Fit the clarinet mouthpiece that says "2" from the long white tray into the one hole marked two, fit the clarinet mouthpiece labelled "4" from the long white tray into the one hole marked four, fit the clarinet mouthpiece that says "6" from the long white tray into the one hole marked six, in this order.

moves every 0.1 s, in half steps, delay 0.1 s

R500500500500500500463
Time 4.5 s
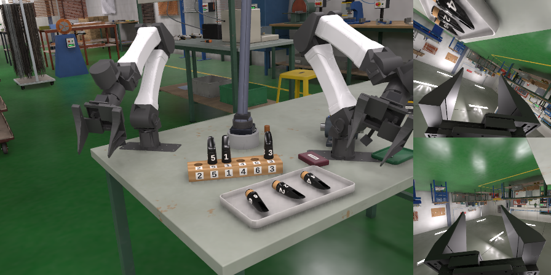C519 R426581481479536409597517484075 L586585450440540431580525445075

R512502501506502499500 L496504506499506492500
R528506503518506496500 L492508517499514478500
R556502499527504497500 L483510530494530461500
R586500492533498496500 L470508542487546442500
R614502486536492497500 L457502550477558429500
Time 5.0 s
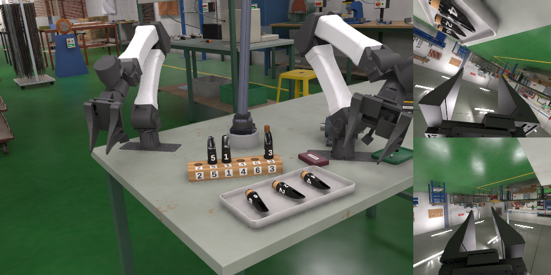C519 R435578478483541410598517489038 L583585452438544435576512436075

R632506481536486497500 L448496554468568422500
R639512477537482499500 L447490552461568423500
R638518476537480499500 L449488547457566427500
R640522475538478501500 L454484540451560434500
R641524477538478501500 L457482532448552442500
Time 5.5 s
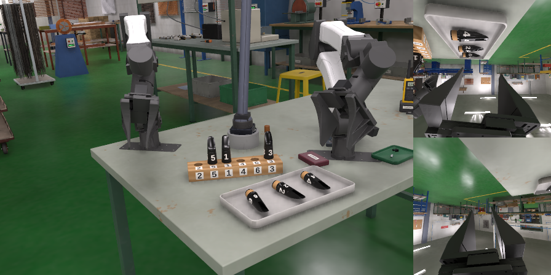C519 R464578470500558418598515511038 L568580461433555451536467413075

R642526480540476502500 L463480525448546451500
R646528483542474501500 L464480523448544457500
R644528488542472501500 L465478520449540464500
R641530492545472502500 L464474518446540467500
R640530494545472502500 L462470517444538472500
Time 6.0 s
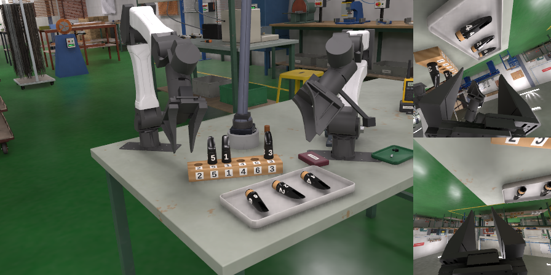C519 R494580462514573433594511532038 L558576469429557457496437423075

R635532494545472504500 L460466513441538476500
R633534498546470506500 L455460516437540482500
R627536500545470508500 L448454517434542485500
R625540497543470509500 L439448525428546491500
R625544490538472507500 L429440536421554496500
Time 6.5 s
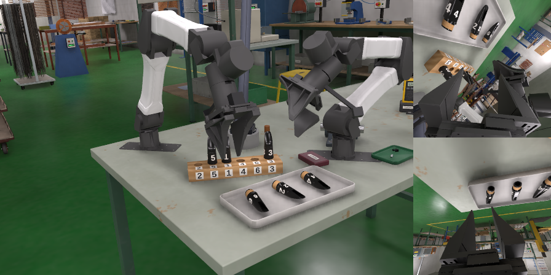C519 R523584455525584451586504550038 L547571476423552464468418452075

R611552483526480504500 L425438547421558500500
R590562480514492502500 L426440555424558506500
R562560486508498503500 L438452552438550508500
R542548490 L455470542457538506500
R524532496 L474482525
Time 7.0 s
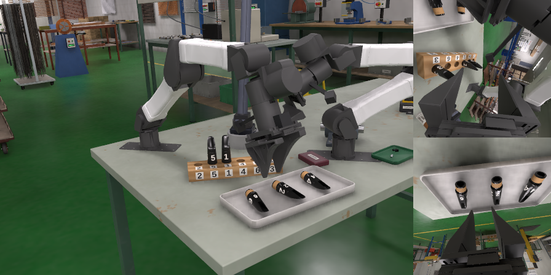C519 R542593449529587459582500557038 L535565487411540477459409499075

R511518500 L486488513484512503500
hold
hold
R501506502500502500500
R525508502496504495500
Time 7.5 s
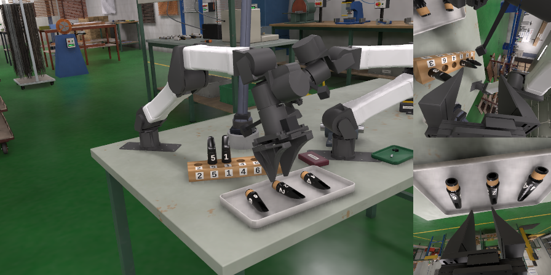C519 R543595449528587460582500557038 L533564489410538478459409507075

R551510501490506491500 L496496500499502503500
R568516496485504487500
R567532492485504487500
R544550487490502491500
R527554486494502496500
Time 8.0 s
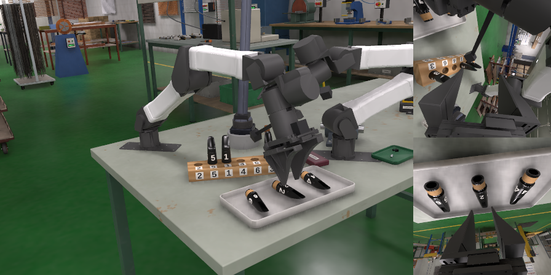C519 R551600451531585457582499557038 L533564488410538478460409506075

R513544485497502497500
R507532486497502499500
hold
hold
hold
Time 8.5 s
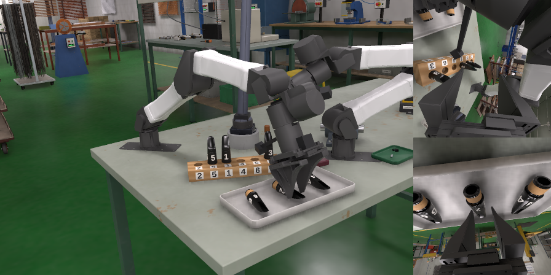C519 R553606450531585457582499557038 L533564489410538478460409506075

hold
R500504496500502500480
hold
hold
hold
hold
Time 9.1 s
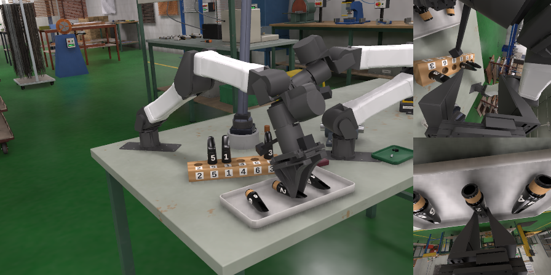C519 R553606449532584456582499557021 L533564489410538478460409506075

R497504499501502502496
hold
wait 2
R490488511503502501508
R486470522506506499500
R482438532510512489500
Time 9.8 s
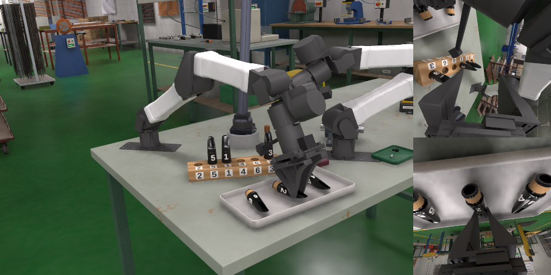C519 R553606449532584457582499557021 L533564489410538478460409506075

R481410537516520477500
R479394540518524466500
R474392545518528461500
R465400553519528459500
R460410557519528459500
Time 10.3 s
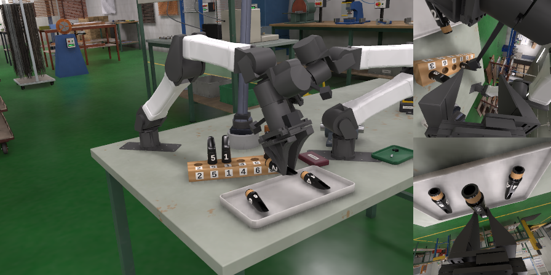C519 R547589456537583459587485547021 L533564489410538478460409506075

R453418561520528461500 L497496503
R448426565520528462500
R446430570522528466500
R452436574523528472500
R481444561517522479500
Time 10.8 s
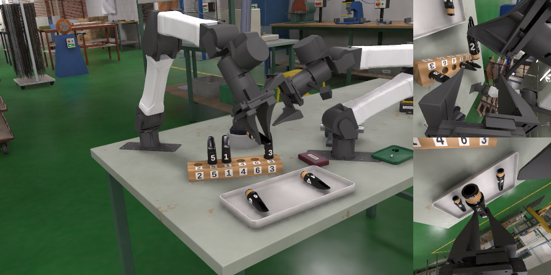C519 R535575468546580461588464530021 L533564489410538479460409507075

R513456544510516487500
R530470528506508493500
R532480518503502497500
R518486507
R508498503
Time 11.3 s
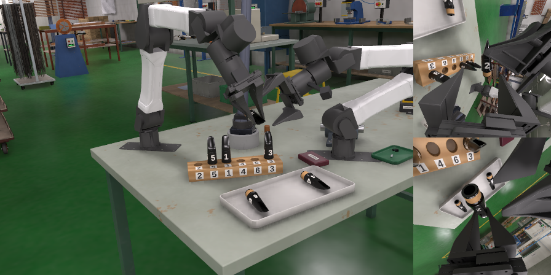C519 R537567475550577461587456523021 L533564489410538479460409507075

hold
hold
R515490513507504506500
R524472524510502509500
R513444529510500509500
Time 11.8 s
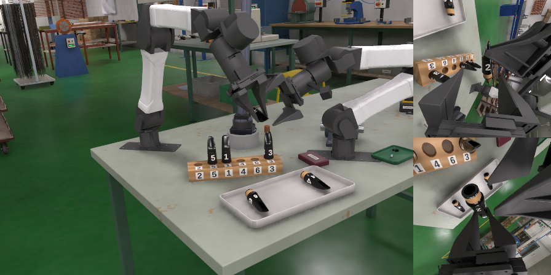C519 R539566475550578462587456523021 L533564489410538479460409507075

R482428532512496508500
R457426537510498507500
R452434545509498505508
R462456548
R473472543508498503500
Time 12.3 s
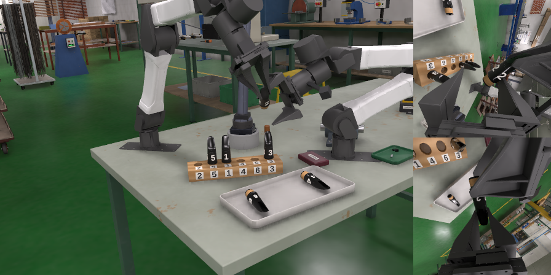C519 R539551478550578462586456523022 L533563489410537479460408507075

R480488524504496500500
R478498505501494502500
R467506491497494503500
R452512476493496508500
R424526466490504517500
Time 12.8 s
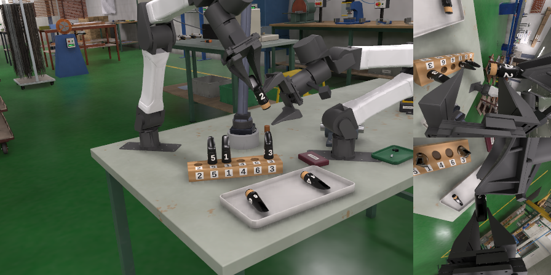C519 R534549480549579463587457523021 L533563489410537479461408507075

R399534460485510526500
R383542463482514532500
R373546471481516535500
R373550485481518537500
R379550495482520534500
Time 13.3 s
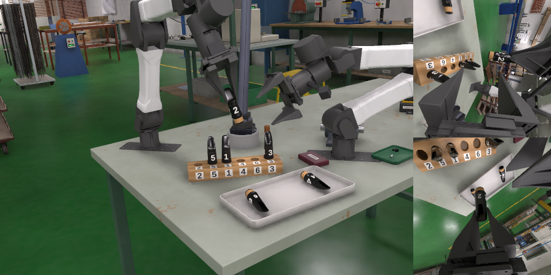C519 R514557476533584456594472518021 L533563489410537479461408507075

R399554510484520529500
R425556523488518523500
R453552532
R475546533492508506500
R488534527494504501500
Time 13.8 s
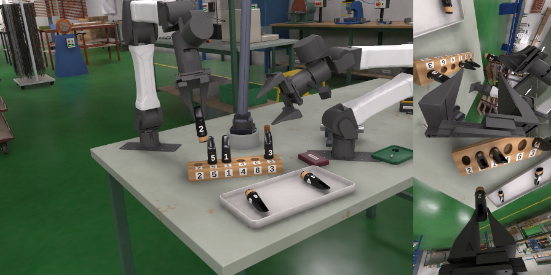C519 R498569482514587452599489510021 L533563489410537479461408507075

R496522520496502500500
R499510507
hold
hold
R502498495
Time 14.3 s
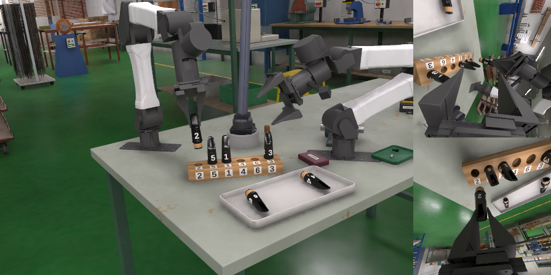C519 R496573487513586451599491510021 L533563489410537479461408507075

hold
R503500497497502497504
R505514498
R507530501498504496500
R507544506499504498500
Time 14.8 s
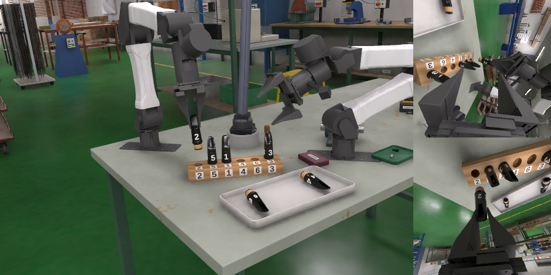C519 R496576487513587452599491510020 L533563489410537479461408507075

R505546506502504499500
R503544503500504500500
R502536499501504502500
R501530497501504502500
R502520495
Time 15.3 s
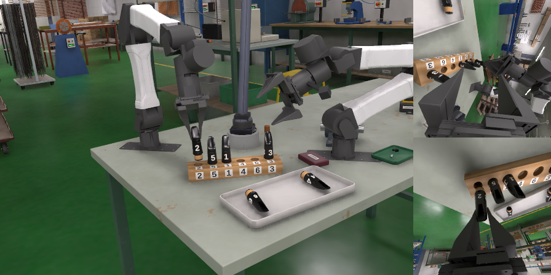C519 R496584490511589455599492509020 L533563489410537479461408507075

R502512495500502500500
hold
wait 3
R500502500500502500500
R497504503
R497506503501500502500
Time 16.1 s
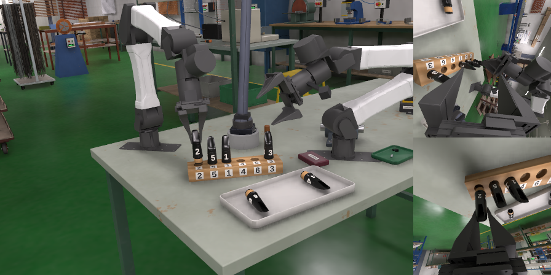C519 R496586490511589455599493509020 L533563489410537479461408507075

R498508501
R501510497503500503500
R502514495
R502514495503500503500
hold
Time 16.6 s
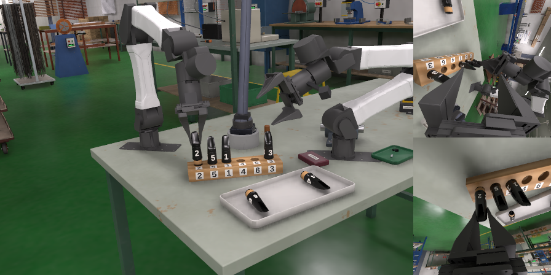C519 R496588490509590457599494509020 L533563489410537479461408507075

R501502497501500502500
hold
hold
R499508498503500503500
R501518497505500506500
